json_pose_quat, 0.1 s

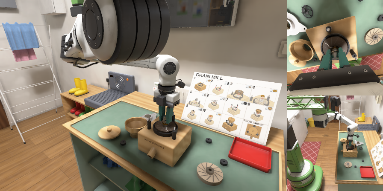R 667 96 164, 0 0 -100, -7 -100 0, 24. Camera 149 -194 516, 73 57 -38, 61 -79 -3
{"arm": {"position": [0.667, 0.096, 0.164], "rotation": [0.000, -0.999, 0.035, 0.001], "gripper": 0.024}}

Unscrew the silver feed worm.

{"arm": {"rotation": [0.000, -0.989, -0.148, 0.002], "gripper": 0.016}}
